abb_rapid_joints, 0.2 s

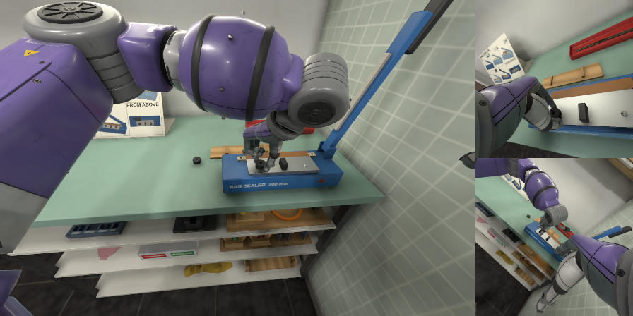R joints 64 145 13 132 -19 49 172, 338 -152 261, 0 -1 -100, 80 60 -1, 96, tips 15 -12 123, 21 106 124, 4 106 125, -13 107 122. L joints 150 24 -103 108 82 -106 133, 526 90 84, 0 -1 -100, -58 -81 0, 11, tips 15 -28 125, 15 -66 125, 6 -43 74, -10 -40 66. Torso joints 241. Base. Head 22 37. Camera 215 31 336, 74 30 -61, 37 -93 0
T_ROB_R: MoveAbsJ [63.6,145.5,12.8,131.7,-19.2,48.6,172.3], vmax, fine, tool0;
T_ROB_R: g_MoveTo 96.0;
T_ROB_R: Set_thumb [15.0,-12.0,123.1];
T_ROB_R: Set_index [21.1,105.7,124.2];
T_ROB_R: Set_middle [4.0,106.3,125.3];
T_ROB_R: Set_ring [-12.5,106.7,121.6];
T_ROB_L: MoveAbsJ [149.9,23.8,-102.9,107.8,81.9,-106.5,133.0], vmax, fine, tool0;
T_ROB_L: g_MoveTo 11.4;
T_ROB_L: Set_thumb [15.4,-28.5,124.6];
T_ROB_L: Set_index [15.5,-66.5,125.5];
T_ROB_L: Set_middle [6.5,-43.3,74.4];
T_ROB_L: Set_ring [-9.9,-40.2,66.2];
Set_torso [240.9];
Set_base [0.0,0.0,0.0];
Set_head [21.8,37.3];

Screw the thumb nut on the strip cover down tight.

T_ROB_R: MoveAbsJ [63.6,145.4,12.7,131.7,-19.2,48.5,172.3], vmax, fine, tool0;
T_ROB_R: Set_thumb [14.9,-12.0,123.1];
T_ROB_L: MoveAbsJ [149.6,22.5,-103.0,106.2,83.5,-108.3,135.8], vmax, fine, tool0;
T_ROB_L: g_MoveTo 10.0;
T_ROB_L: Set_thumb [14.9,-30.9,124.1];
T_ROB_L: Set_index [15.0,-64.0,125.0];
T_ROB_L: Set_middle [6.5,-43.4,74.6];
T_ROB_L: Set_ring [-9.9,-40.2,65.8];
Set_base [-0.1,0.0,0.0];
